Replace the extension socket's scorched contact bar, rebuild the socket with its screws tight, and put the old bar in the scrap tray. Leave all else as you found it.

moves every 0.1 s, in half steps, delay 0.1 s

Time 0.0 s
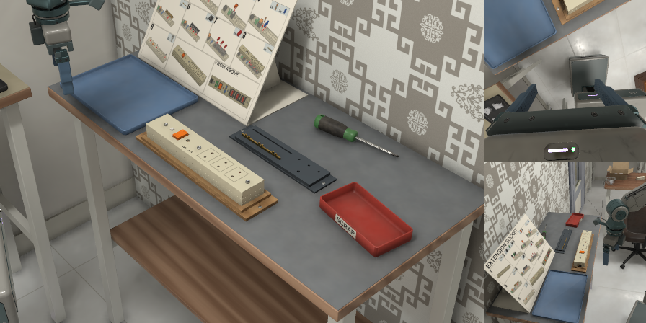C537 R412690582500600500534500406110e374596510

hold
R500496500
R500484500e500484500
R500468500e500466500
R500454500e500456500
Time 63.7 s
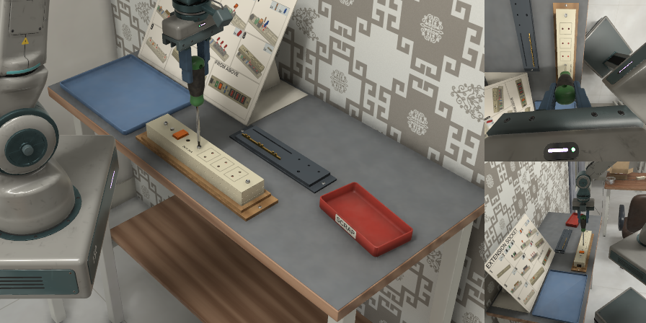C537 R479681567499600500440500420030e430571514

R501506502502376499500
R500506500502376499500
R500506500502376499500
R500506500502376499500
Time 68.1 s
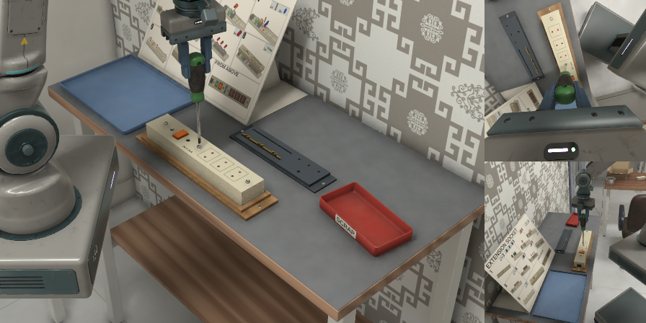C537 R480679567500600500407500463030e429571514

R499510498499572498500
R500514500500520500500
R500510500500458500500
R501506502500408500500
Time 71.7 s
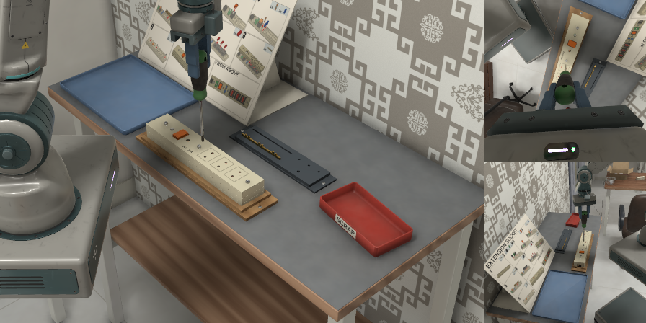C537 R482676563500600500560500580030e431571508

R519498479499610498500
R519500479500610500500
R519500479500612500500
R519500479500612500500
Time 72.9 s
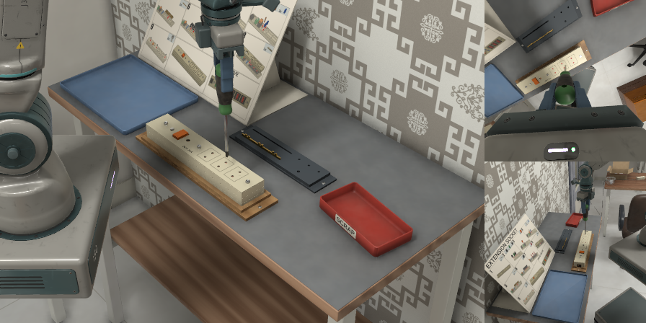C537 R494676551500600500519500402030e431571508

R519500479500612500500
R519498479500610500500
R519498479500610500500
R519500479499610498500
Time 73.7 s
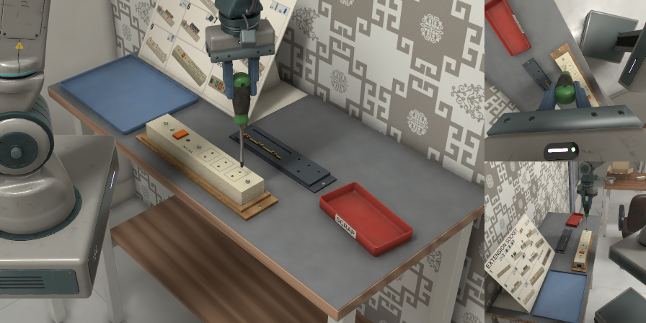C537 R501676542500600500401500485030e433571508

R513498484500584500500
R511498487500562500500
R505502494500536500500
R503506498
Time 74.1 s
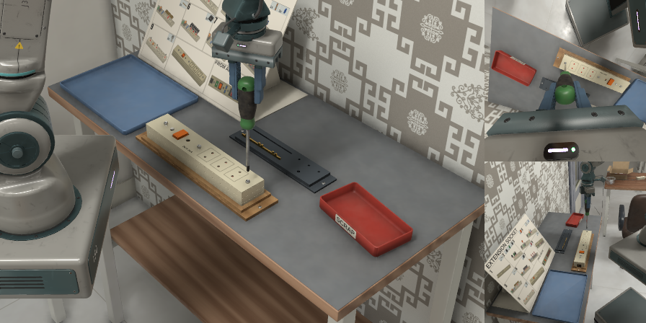C537 R504676539500600500408500539030e434571508

hold
hold
hold
R499508498
R498516497
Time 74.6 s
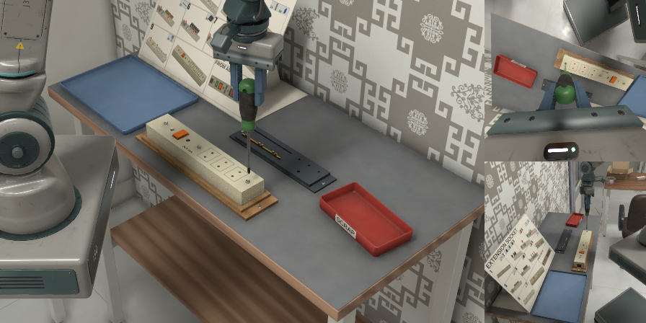C537 R504677539500600500409500542030e435571509

R498518497
R499514498
R499514498
R500516500
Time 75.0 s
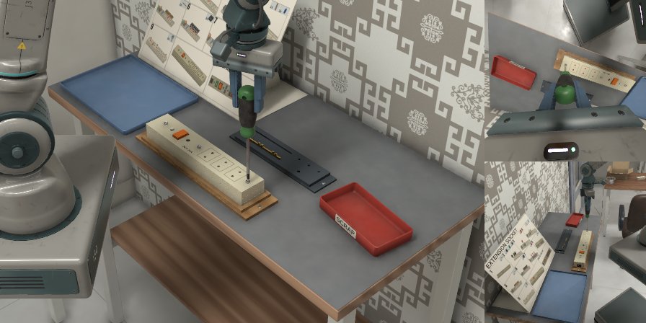C537 R504681538500600500409500541030e437572509

R500510500
hold
hold
R500508500500452500500
R501508502500404500500
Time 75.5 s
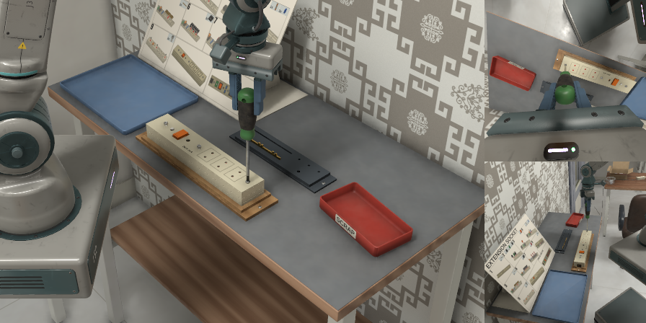C537 R504682538500600500409500541031e437572509

R503508500500380500500
R503508500500378500500
R503508500499378498500
R502508503499378498500
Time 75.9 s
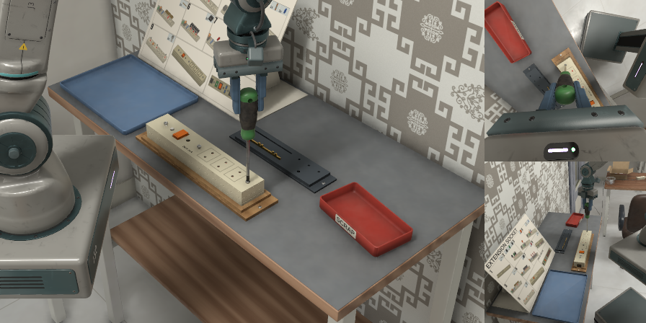C537 R504682538499600500409499458031e438572508

R504508502500378497500
R503506500500378497500
R501506502500378497500e507502485
R502506503500376497500
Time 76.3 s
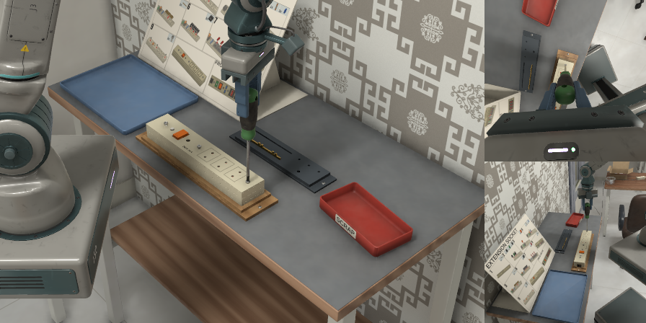C537 R504682539499600500463500407031e439573507

R504506502502378499500
R501506502503378498500
R501506502503378498500
R500506503503378498500
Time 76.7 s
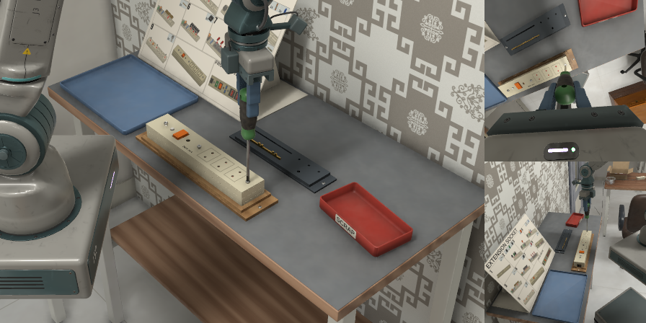C537 R504682539498600499548500412031e441573504

R500506503503378498500
R500506503503378498500
R500506503502378499500
R501506502503376500500
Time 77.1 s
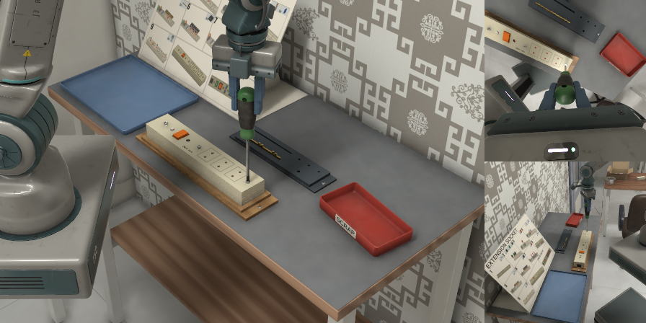C537 R503682539500600499600500490031e441573501

R500506500503376500500e513504476
R500506500503378500500
R500506500503378500500
R500508500501386502500
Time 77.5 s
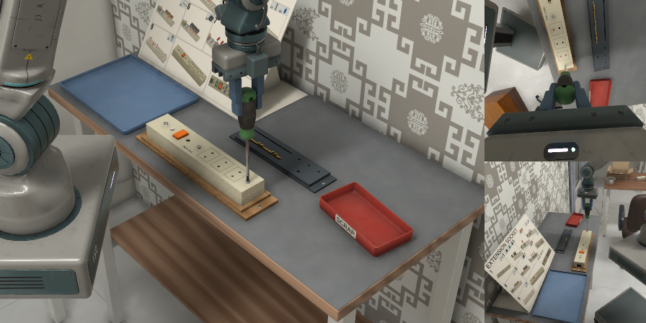C537 R503682539500600499571500570031e443574497

R500508500501426502500
R500508500501470502500
hold
hold
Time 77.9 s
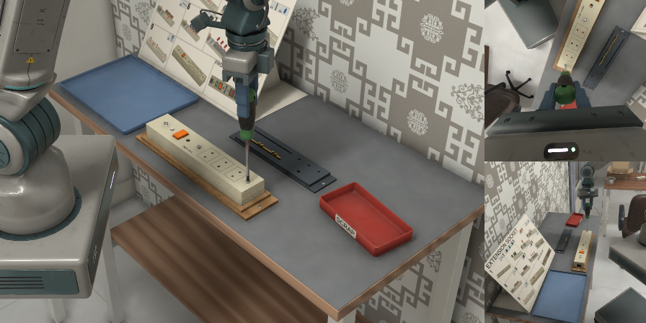C537 R503682539500600500534500594031e444574495

R498496501
R500486500500508500500
R500486500500548500500
R498492501500592500500
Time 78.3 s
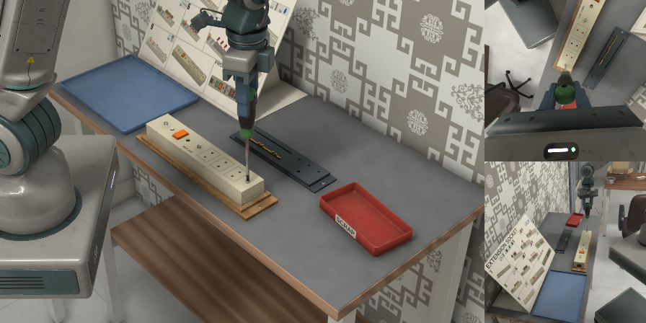C537 R504680539500600500540500592031e442573496

R498498501500616500500
R498498501500620500500
R498500501499620498500
R501500502499620498500
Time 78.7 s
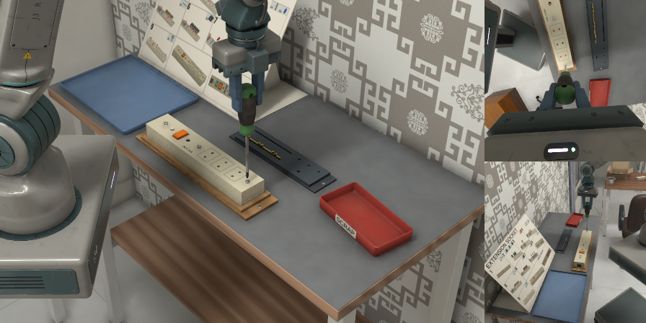C537 R503680539499600500590500544031e441573499

R501500502500620500500
R501498502502620499500
R501498502500620500500
R501500502500622500500
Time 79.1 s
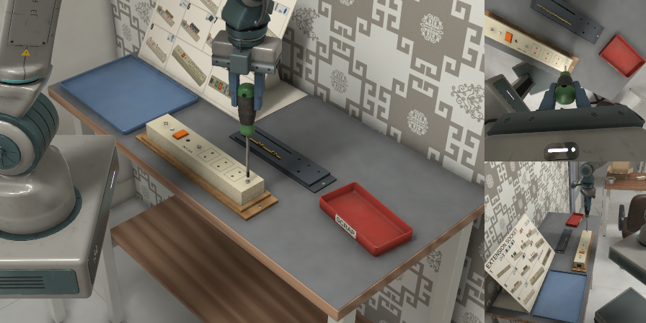C537 R503680539500600500592500460031e439572502

R503500500500622500500
R502500499500620500500
R502498499500620500500
R502500499499620498500
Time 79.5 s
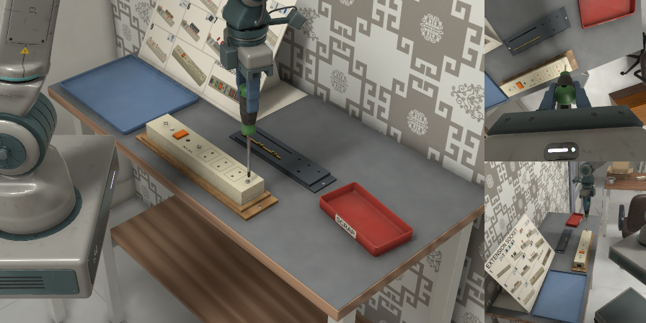C537 R504680539500600500518500402031e438572505

R502500499499620498500
R499500498500620500500
R499498498500622500500
R500498497500622500500
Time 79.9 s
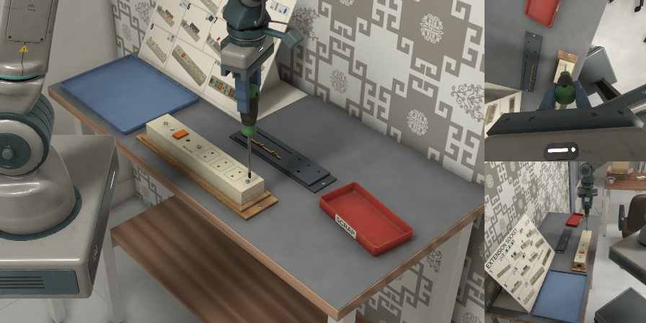C537 R504680539500600500445500416031e438572506

R502500499500620500500
R499500498500620500500
R499502498500622500500
R498506497499614498500
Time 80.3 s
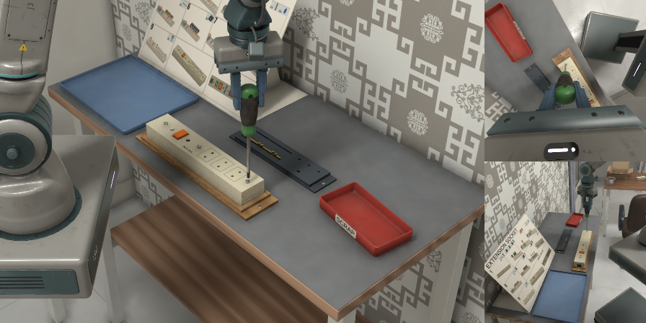C537 R504680539500600500401500488031e437572508

R499512498499572498500
R500514500500520500500
R501510502500456500500
R503506500500408500500
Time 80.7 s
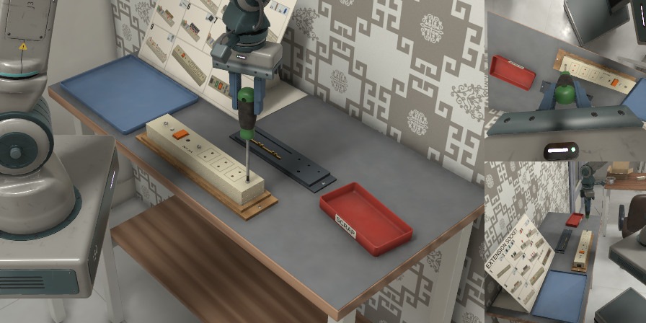C537 R504682538500600500408500540031e437572509

R503506500500384500500
R503504500502378499500
R501506502502376499500
R501506502500376497500e507502485
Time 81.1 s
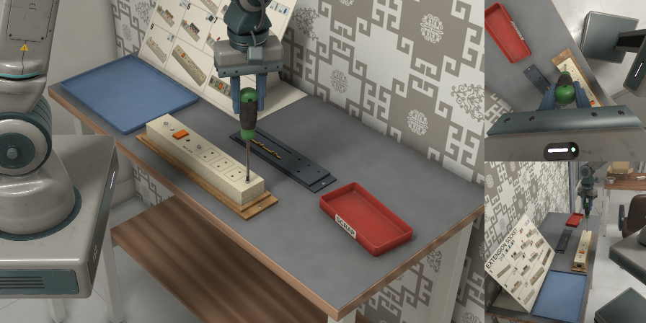C537 R504682539499600500409499458031e439572507

R501506502500376497500
R503506500502378499500
R501506502502378499500
R501506502502376499500
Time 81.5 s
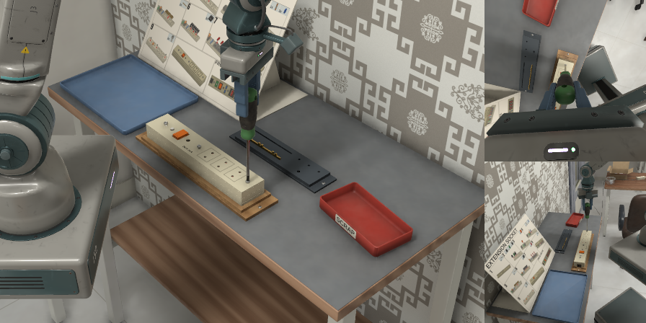C537 R504682539499600500474500404031e440573505

R501506502502376499500
R501506502502376499500
R501506502502376499500
R500506500502376499500
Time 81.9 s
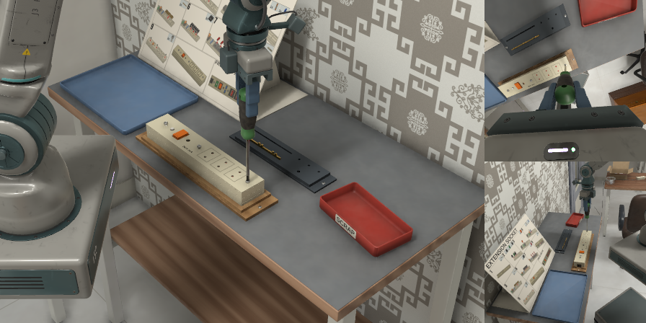C537 R503682539499600499548500412031e441573503

R500506500502378499500
R500506500502378499500e509502479
R500506500503376500500
R502506499503376500500
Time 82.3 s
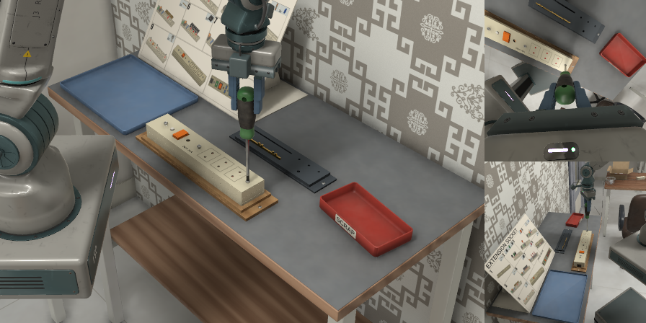C537 R503682539500600499598500480031e442573500

R500506500503376500500
R500506500500378500500
R502506499501378502500
R502506499501384502500
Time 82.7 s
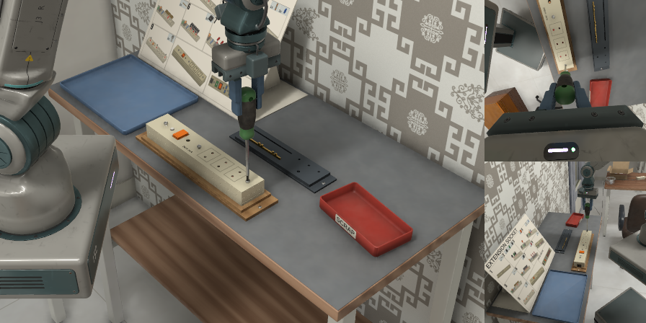C537 R503681539500600499578500562031e443574496

R502506499501424502500
hold
R500506500500494500500
hold
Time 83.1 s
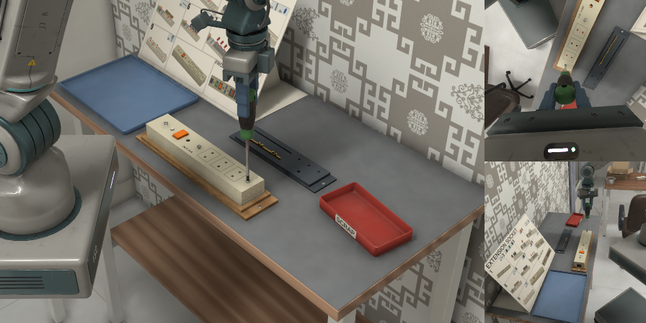C537 R504681539500600500535500594031e445575493

R499504498
R499496498
R500488500500506500500
R500486500500546500500
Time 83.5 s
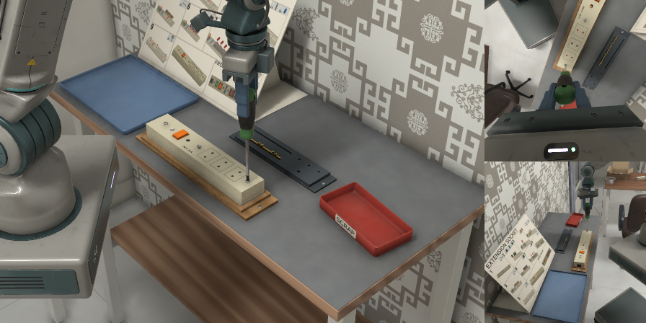C537 R503681539500600500535500594031e445574493

R498492501500592500500
R500498503500616500500
R500500503499620498500
R501500502499620498500
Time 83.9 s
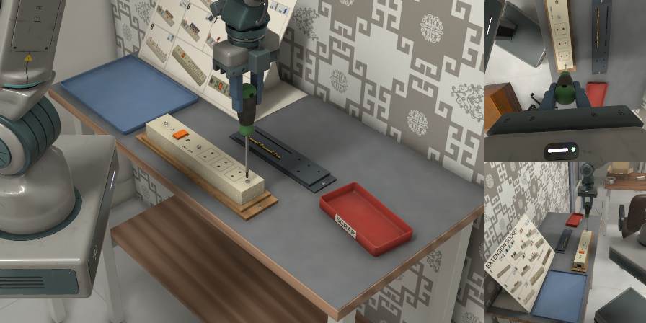C537 R503680539499600500585500553031e442573497

R498498501500620500500
R501498502502620499500
R501500502500620500500
R500500500500620500500
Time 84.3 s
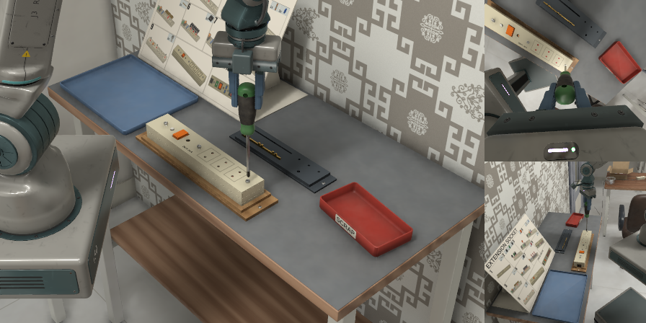C537 R503680539500600500592500460031e440572501

R502500499500622500500
R502498499500622500500
R503498500500620500500
R501500502500620500500
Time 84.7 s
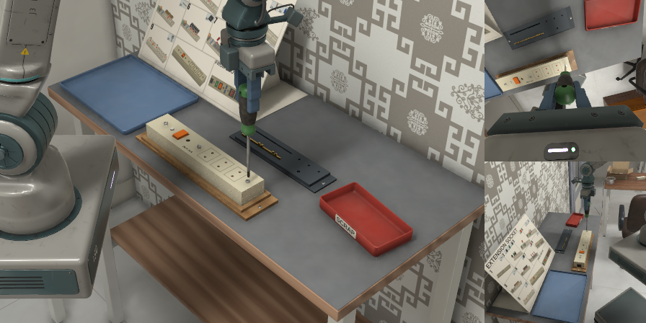C537 R504679539500600500538500408031e439572503

R500500500499620498500
R502500499499620498500
R502500499500622500500
R502500499500622500500
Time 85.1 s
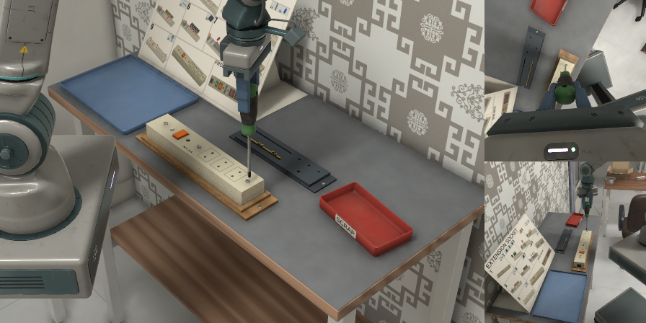C537 R504680539500600500454500411031e438572505

R500498497500620500500
R499498498500620500500
R499500498500620500500
R499502498500622500500
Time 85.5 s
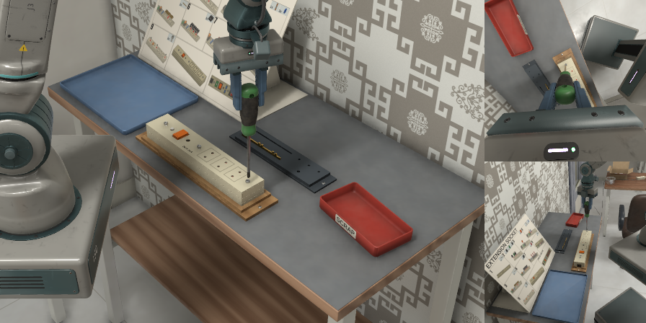C537 R504680539500600500401500488031e437572507

R499506498499614498500
R499512498499572498500
R499514498500520500500
R502510499500456500500
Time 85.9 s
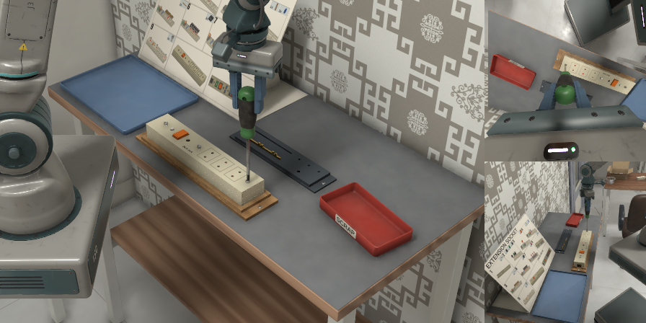C537 R504682539500600500408500540031e438572508

R501506502500408500500
R501506502500384500500e510502486
R503506500500378500500
R503506500502376499500
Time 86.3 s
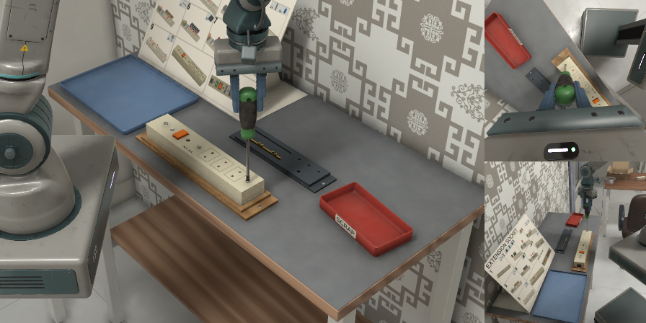C537 R504682539499600500405499468031e439572506

R501506502502376499500
R501506502500376497500
R501506502502376499500
R501506502502376499500
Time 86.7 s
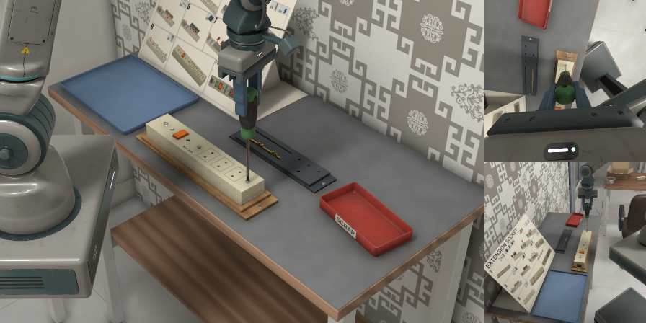C537 R504681539499600500464499407031e440573504

R501506502502378499500
R501506502502378499500
R501506502502376499500
R501506502502376499500e508502480
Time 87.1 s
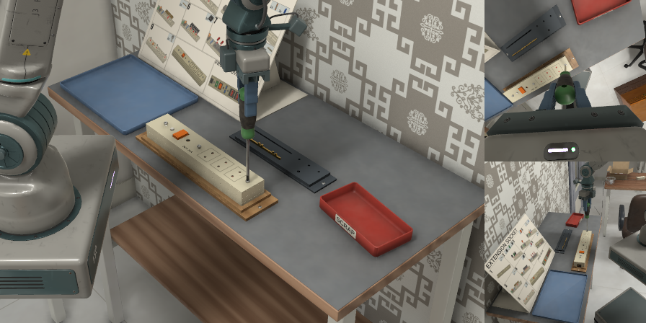C537 R503681539499600499538500407031e441573503

R500506500502376499500
R500506500503376500500
R500506500503376500500
R500506500503378500500
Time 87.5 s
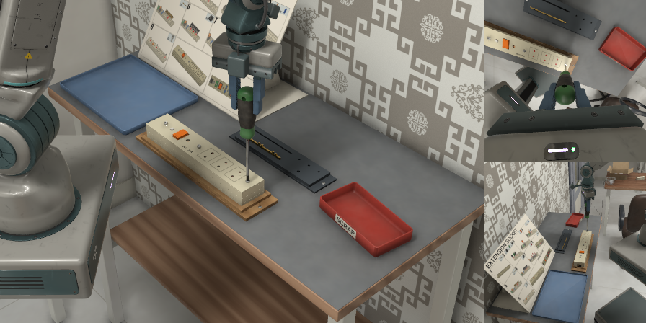C537 R503681539499600499595500470031e442573500

R500506500503378500500
R500506500503376500500
R500506500501376502500e520508469
R502508499501376502500
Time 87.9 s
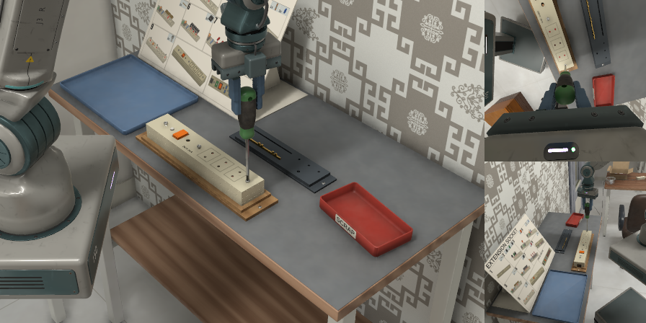C537 R503681539500600499585500553031e444574496

R500508497501384502500
R500506497501426502500
R502508499500470500500
hold
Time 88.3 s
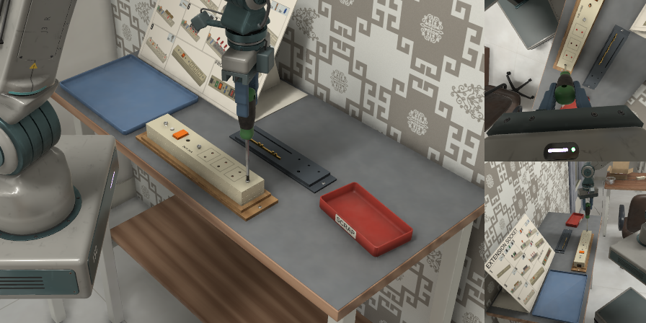C537 R503681539500600500536500593031e447575490

hold
R500496500
R500486500500506500500
R498486501500546500500
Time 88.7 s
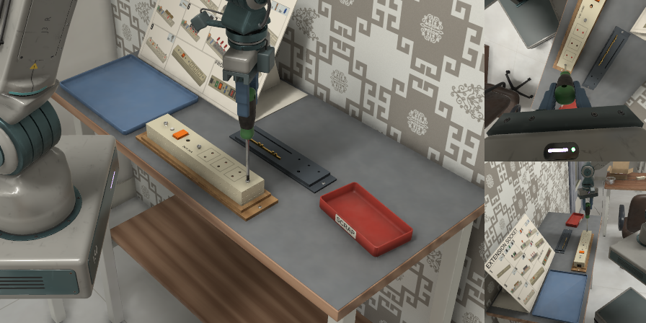C537 R504681539500600500535500594031e447576490

R498492501500592500500
R498498501500616500500
R500498503499620498500
R500498503499620498500
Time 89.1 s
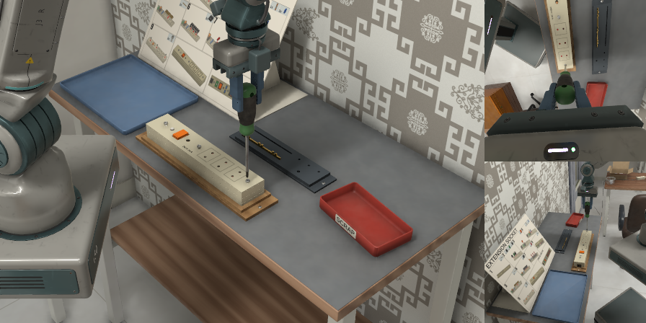C537 R503679539499600500585500553031e443574494

R501500502499620498500
R501500502502620499500
R500500500502620499500
R500498500500622500500
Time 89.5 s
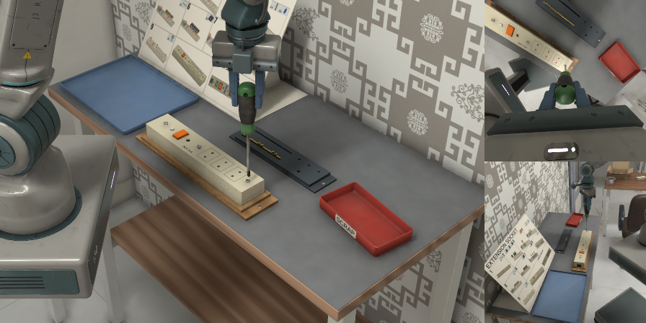C537 R503679539500600500592500460031e440573500

R503498500500622500500
R503500500500620500500
R500500500500620500500
R500500500500620500500
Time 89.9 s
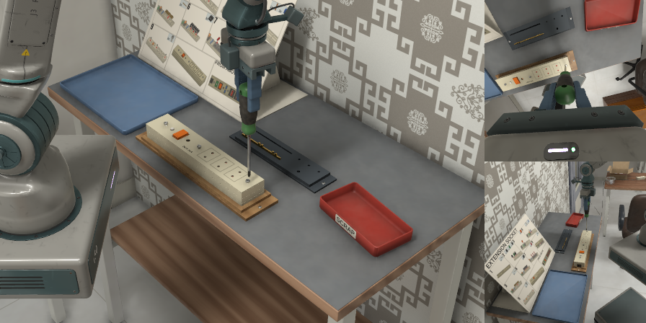C537 R504679539500600500539500408031e439572502

R502500499500620500500
R502500499500620500500
R502498499500622500500
R502498499499622498500
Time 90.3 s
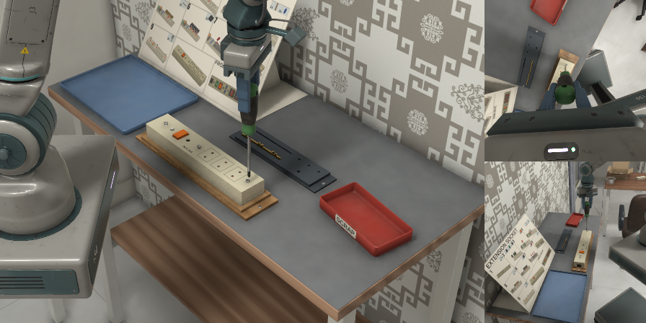C537 R504679539500600500454500411031e439572504

R500500497499620498500
R499500498500620500500
R499500498500622500500
R500502497500622500500
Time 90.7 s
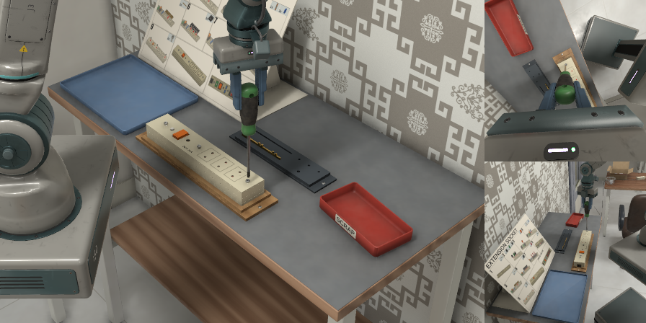C537 R504679539500600500401500489031e438572506

R498506497499612498500
R499510498499572498500
R500514500500520500500
R500510500500456500500
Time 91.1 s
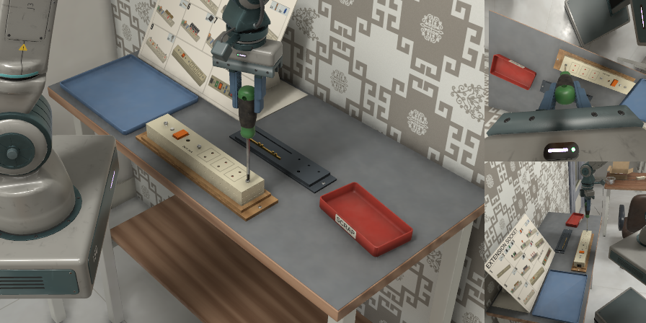C537 R504681539500600499409500541031e437572508

R503506500500408500500e509502489
R503504500500384500500
R503504500500378500500
R501504502502376499500
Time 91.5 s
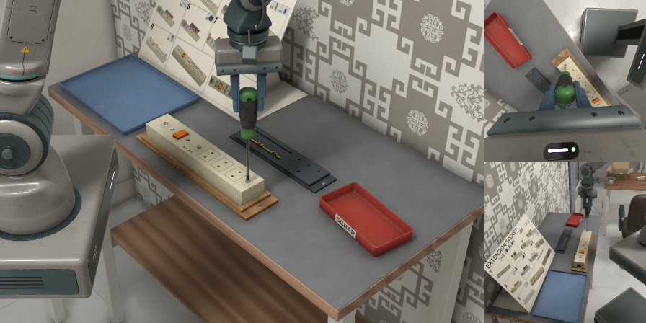C537 R504681539499600500402499478031e439573506

R501504502500376497500
R501504502502378499500
R503504500502378499500
R501504502502376499500
